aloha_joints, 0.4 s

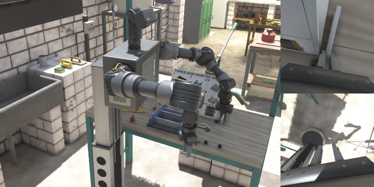R joints 103 27 -121 129 -63 -6 -25, 402 -199 1072, 0 0 -100, 53 -85 0, 32. L joints 75 47 -119 72 -55 -13 19, 510 532 886, 4 26 -96, 99 -15 0, 12. Torso joints 916. Base. Camera 597 -1360 1933, -32 84 -43, 93 36 1
[1.310, 0.826, -2.069, 1.248, -0.952, -0.223, 0.338, 0.11, 1.799, 0.470, -2.110, 2.246, -1.102, -0.104, -0.439, 0.29, 0.916, 0.000, 0.000, 0.000]

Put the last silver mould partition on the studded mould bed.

[1.358, 0.853, -2.053, 1.333, -1.014, -0.257, 0.379, 0.00, 1.798, 0.471, -2.110, 2.245, -1.102, -0.105, -0.440, 0.29, 0.916, 0.000, 0.000, 0.000]
